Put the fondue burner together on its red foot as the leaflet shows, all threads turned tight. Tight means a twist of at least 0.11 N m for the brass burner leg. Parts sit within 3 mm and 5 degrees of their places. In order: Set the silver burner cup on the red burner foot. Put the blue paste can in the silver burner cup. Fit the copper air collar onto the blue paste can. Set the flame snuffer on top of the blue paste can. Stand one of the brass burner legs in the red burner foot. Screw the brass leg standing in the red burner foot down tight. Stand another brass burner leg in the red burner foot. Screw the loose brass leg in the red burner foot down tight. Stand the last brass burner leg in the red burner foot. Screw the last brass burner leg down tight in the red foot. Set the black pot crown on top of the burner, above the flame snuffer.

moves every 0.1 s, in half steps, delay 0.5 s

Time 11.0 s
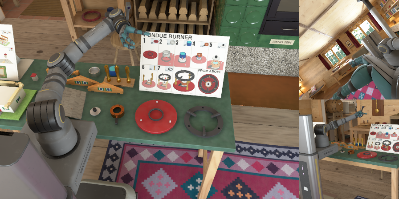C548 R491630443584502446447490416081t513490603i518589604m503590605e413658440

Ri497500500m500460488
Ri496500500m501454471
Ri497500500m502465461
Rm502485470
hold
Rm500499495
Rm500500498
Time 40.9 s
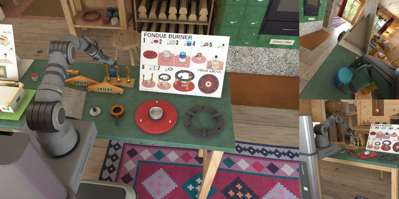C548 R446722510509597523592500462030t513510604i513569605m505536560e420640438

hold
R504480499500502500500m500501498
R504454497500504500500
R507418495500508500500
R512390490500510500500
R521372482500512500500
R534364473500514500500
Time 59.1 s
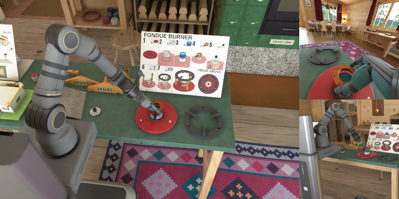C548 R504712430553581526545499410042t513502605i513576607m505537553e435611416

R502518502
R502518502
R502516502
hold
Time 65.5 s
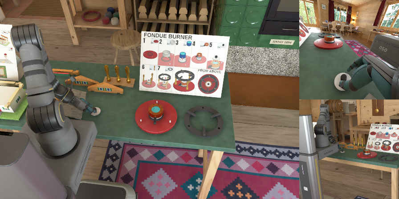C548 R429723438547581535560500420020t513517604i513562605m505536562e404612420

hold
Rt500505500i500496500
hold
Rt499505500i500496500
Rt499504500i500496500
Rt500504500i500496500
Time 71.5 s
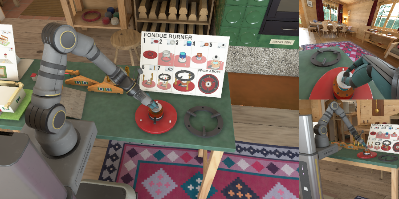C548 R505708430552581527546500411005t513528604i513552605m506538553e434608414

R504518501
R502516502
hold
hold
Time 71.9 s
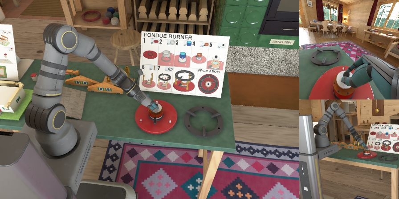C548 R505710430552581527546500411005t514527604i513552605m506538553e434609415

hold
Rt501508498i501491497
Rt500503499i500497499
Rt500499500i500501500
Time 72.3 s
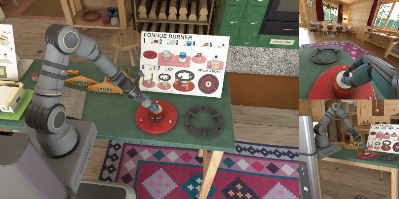C548 R505712431552581527546500411005t514527604i513552605m506538553e435611417

R502502502t500499500i500501500
Rt500498500i500502500
Rt500498500i500502500
Rt500496500i500504500
Rm500500501
Rm500499505
Rt499498500m500500505
Rt499499500m500500505
Rm500500505
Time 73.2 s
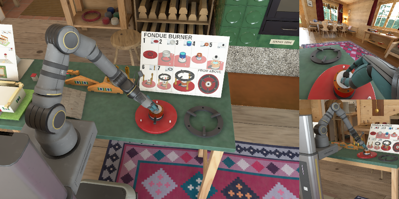C548 R505712431552581527546500411010t514524604i513555605m506538553e435611417

hold
hold
R495486497496494503500
R487466494494486503500
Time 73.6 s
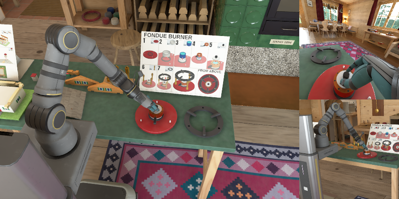C548 R505712431552581527546500411014t513521604i513558605m506537558e435611417

R473444499489476506500
R461432508485466507500t500499500
R450434526481460508500
R442442546479456508500t500498500i500501500
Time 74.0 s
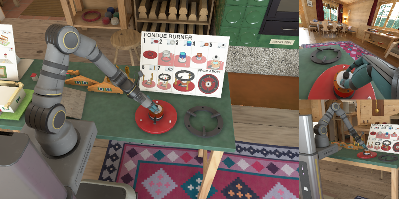C548 R505712431552581527546500411014t513521604i513558606m506537562e435611417

R435454565480456510500t500499500
R430460581478454510500t500499500
R425464588478454510500t500499500
R422466592478454510500i499501500
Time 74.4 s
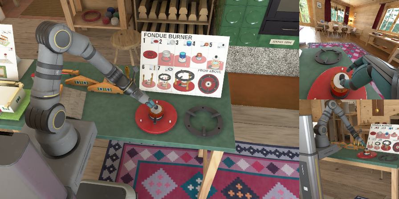C548 R500704431546584528557496418015t513521604i513558606m506537562e431605410

R422470592480454510500t500499500
R422472594480454510500t500498500i500502500
R422478594480454510500
R420482595480454510500
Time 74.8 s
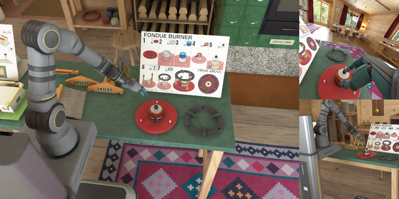C548 R489696440536589528575491434016t513519604i513559606m506537562e426599402

R420486595480454510500
R419490597480454510500t500499500i500501500
R419494597480454510500
R417500599480454510500t500499500
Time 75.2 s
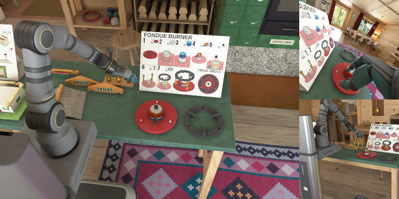C548 R477691454525594525589488455018t513518604i513561606m506537562e423597399

R414506602480456510500t500499500
R414510604481456508500t500498500i499501500
R420518595481458508500
R434524580481458510500i500501500
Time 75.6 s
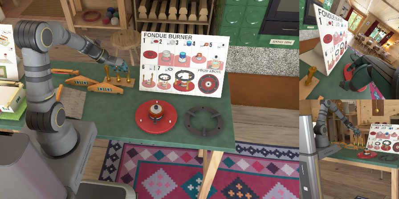C548 R464689468515597519597489479020t512517604i513562606m506537562e421598401

R452528556483462509500
R471526538485468509500
R486524521489474506500
R494520511493482503500
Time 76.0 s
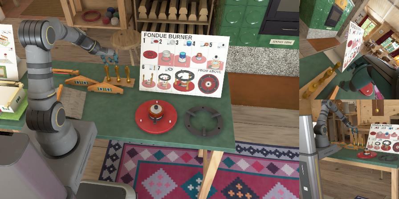C548 R450689483507599510600493503022t512516604i513563606m506537562e420601408

hold
hold
hold
hold
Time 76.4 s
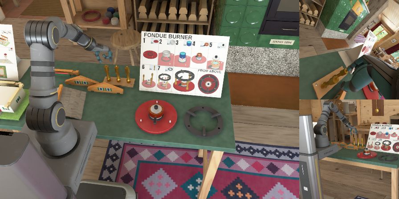C548 R442693492501600502597498523023t512515604i513563606m506537562e420606414

hold
hold
hold
hold
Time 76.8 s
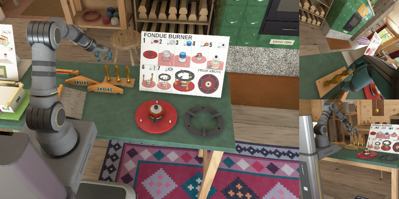C548 R442694493500600500596500529023t512515604i513563606m506537562e421607416

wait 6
R502502498
hold
hold
hold
hold
R504520501500498502500
R504538501
R506554501e486518523
R504558501
R502552500
R504542499
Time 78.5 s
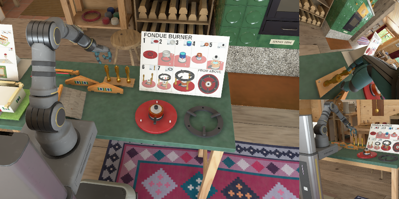C548 R442694493500600500596500529023t512515604i513563606m506537562e421607415

R502528500
hold
hold
hold
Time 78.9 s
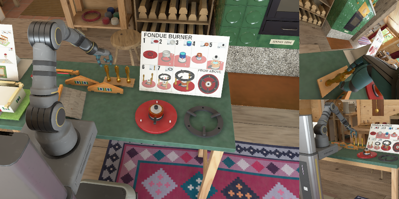C548 R442701493500600500595500530023t512515604i513563606m506537562e421609418

hold
Rt500503500i500496500
Rt500508500i500491500
Rt500512500i500488500
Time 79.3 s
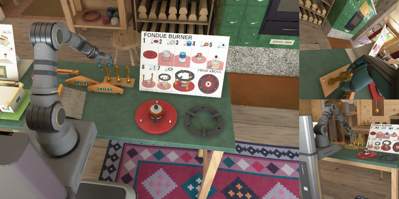C548 R442706493500600500595500530023t512515604i513563606m506537562e420611420

Rt500511500i500494500
Rt500499500i500496500
Rt501502499i501494498
Rt501507497i502489496m500500498
Rt501512497i502488496m500500497
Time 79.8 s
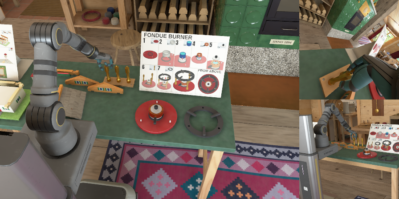C548 R442706493500600500595500530018t512518604i513559606m506537562e420611420

Rt501512497
Rt501513497m500500497
hold
Rm500500497
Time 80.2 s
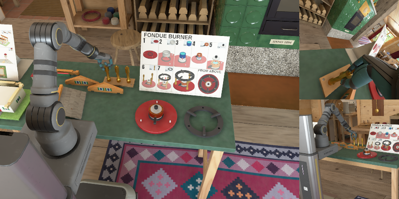C548 R442706493500600500595500530011t512522605i513553606m506537562e420611420

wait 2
R504478499i502488496m500500498
R505452495
R517416482500502500500
R530396466500504500500m500501498
R552400439
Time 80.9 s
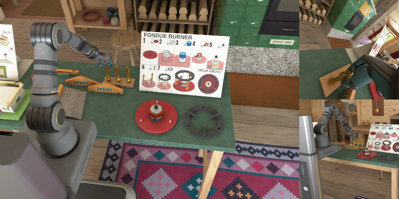C548 R442706493500600500595500530009t513523604i513552605m506537556e420611420

R573420413500506500500
R590446393
R600464385498506500500
R609478388
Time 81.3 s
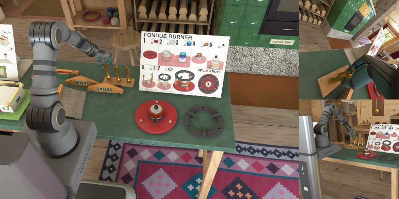C548 R442700492500600500596500530009t513523604i513552605m506537555e421608417

R616488394498504500500
R626496405498504500500
R634504415500506500500
R641510430
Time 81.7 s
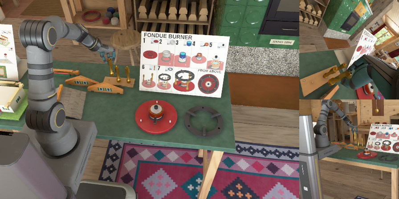C548 R451687481500600501596500527010t513523604i513552605m506538553e422600404

R648520441500506500500
R648530451
R640542457500504500500
R618554465500504500500
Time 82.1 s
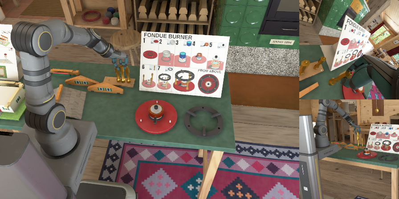C548 R468684465500600500597500525010t513523604i513552605m506538553e424595393

R591562475500504500500
R558560485
R533550494
R516534499
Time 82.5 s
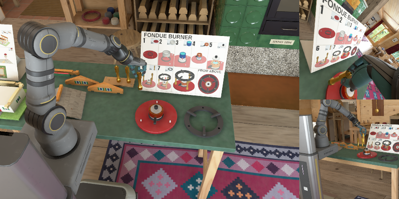C548 R490686455500600500597500523010t513523604i513552605m506538553e429597394

hold
hold
hold
hold
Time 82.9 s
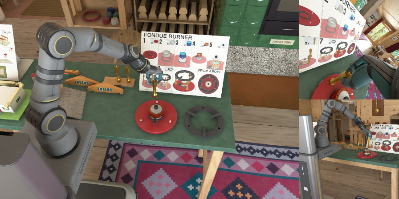C548 R505694450499600500598501521010t513523604i513552605m506538553e438601400

hold
hold
hold
hold
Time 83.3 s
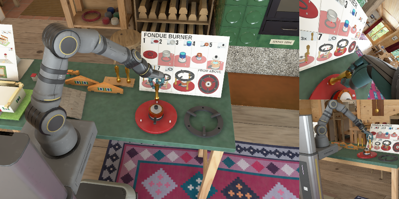C548 R507699450500600500598500521010t513523604i513552605m506538553e439603402

hold
hold
hold
Rt502512497i501489497
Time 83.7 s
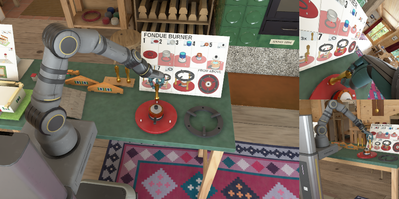C548 R507699450500600500598500521010t513523604i513552605m506538553e439603402

hold
hold
hold
hold
hold
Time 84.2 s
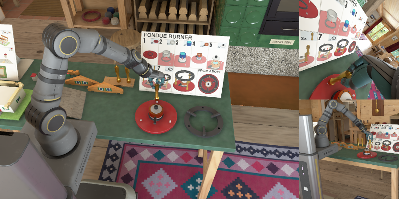C548 R507699450500600500598500521010t513523604i513552605m506538553e439603402

R507500503
hold
hold
R504500501
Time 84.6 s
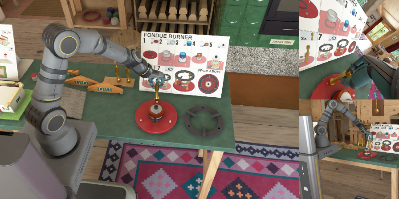C548 R507699450500600500598500520009t513524604i513553606m506538553e439603402

hold
hold
R502502502
R502506502
R502510502
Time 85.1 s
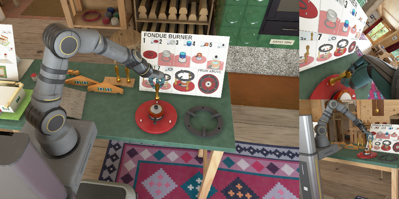C548 R507699450500600500598500520009t513524604i513553606m506538553e440603402

R504514499
R504514499500502500500
R504514499
R504514501e478500514
R502514502t500511497i502488496e478500514
R502514502e478498512
R500514502e481498510
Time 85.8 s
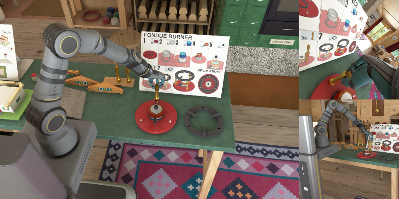C548 R507700450500600500598500521009t513524604i513553606m506538553e440603403

R501512504e483496507
Re482496503
hold
hold
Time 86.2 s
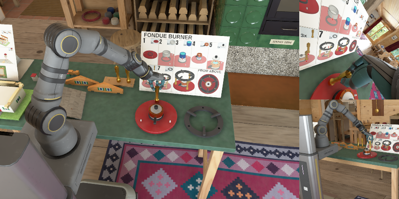C548 R507702450500600500598500520009t513524604i513553606m506538553e439604405

hold
hold
R502502502500522500500
R502502502500548500500
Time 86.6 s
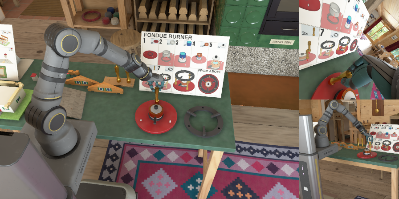C548 R507704450500600500598500520009t512524604i513553606m506538553e439605406

R503502504500582500500
R505502503500610500500
R503502504500630500500
R501504504498638500500e521556557
R501504504498642500500e549566544
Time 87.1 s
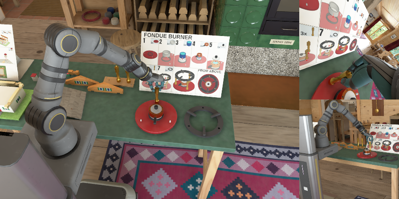C548 R507704450500600500599500515009t512524604i513553606m506538553e439605406

R499504504498642500500e574576527
R499504504500644500500t506513497e590586511
R501504504500640500500e594596500
R503502504500626502500e581594497
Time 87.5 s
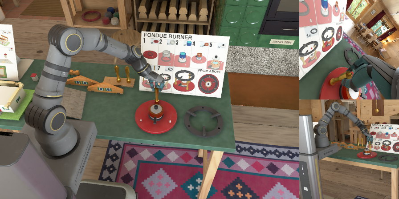C548 R507704450500600501592500461010t510523604i513552605m506538553e438610413

R505504503500600502500t504508498i502490497
R505504503500546502500t500502499i500496499
R504504501500490502500t499499500i500499500
R504504501500434502500t499498500i500501500
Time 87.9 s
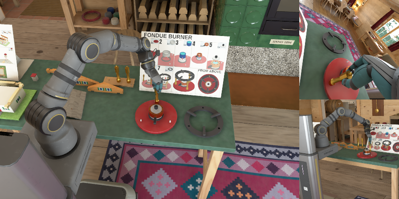C548 R507704450501600500542500409009t510524604i513553606m506538553e449621419

R502504502500396500500t500498500i500501500
R502502502500374500500t500497500i500502500
R502502502500364500500
R500500502498360500500t500499500m500500501
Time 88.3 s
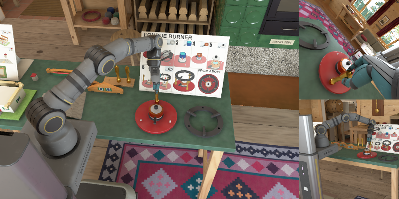C548 R506704450501600500496500400010t510524604i512555606m506538553e460635418

R500502500498358500500t501500500m500499504
R498502502498358500500t502500500m500499505
R498504500500362500500t503503500i501494499m499499508
R498504500500378502500
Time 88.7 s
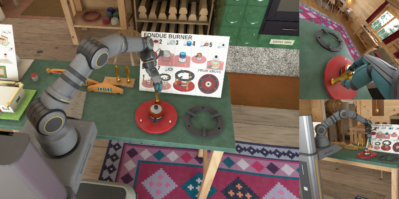C548 R507704450500600501545500411014t510522604i512557606m506538553e456625415

R498504498500402502500t501508499i501491498m500500502
R500504498500456502500t500511497i501490496m500500497
R502504500500512500500t500511497i502489496m500500497
R504504499500568500500i502488496m500500497
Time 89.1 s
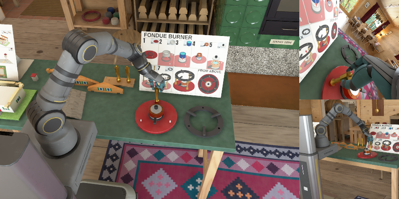C548 R507704450501600500594499465014t512521604i512558606m506537557e451612406

R504502501500606500500m500500497
R504502499500628500500
R502502500500638500500t500511497i501489497m500500497
R500504500500642500500
